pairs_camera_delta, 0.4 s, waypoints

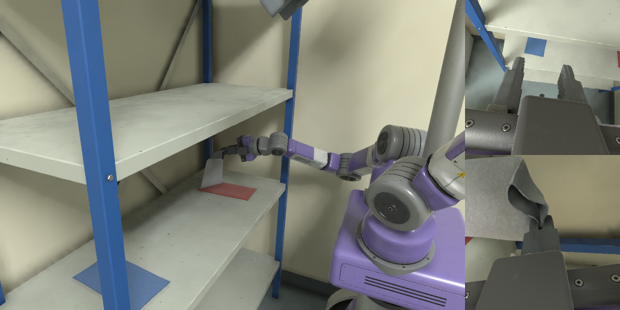R -30 -17 1288, -89 10 45, -22 -95 -22, 3. L 65 -208 447, -67 51 53, 46 -28 84, 43. Camera 1179, 2 -95 -32

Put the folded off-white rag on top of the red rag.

R: position x=+80 y=+95 z=+5 rotation rx=-6.7 ry=+4.4 rz=-14.3 grip=-3 | L: position x=+0 y=+0 z=+0
